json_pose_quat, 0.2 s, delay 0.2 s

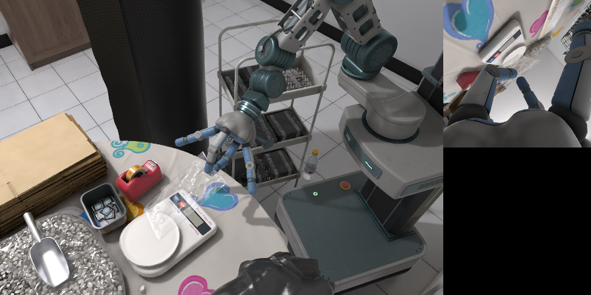R 603 20 142, 72 48 -50, 42 28 87, 5, tips 0 -13 157, 120 0 142, 0 11 156, -120 0 142. Camera 726 522 824, -19 -62 -76, -96 29 -1
{"arm": {"position": [0.603, 0.020, 0.142], "rotation": [0.237, 0.410, 0.763, 0.440], "gripper": 0.005, "thumb": [0.000, -0.013, 0.157], "index": [0.120, 0.000, 0.142], "middle": [0.000, 0.011, 0.156], "ring": [-0.120, 0.000, 0.142]}}

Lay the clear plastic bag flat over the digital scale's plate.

{"arm": {"gripper": 0.000, "thumb": [0.000, -0.007, 0.157], "index": [0.124, 0.000, 0.138], "middle": [0.000, 0.007, 0.157], "ring": [-0.124, 0.000, 0.138]}}
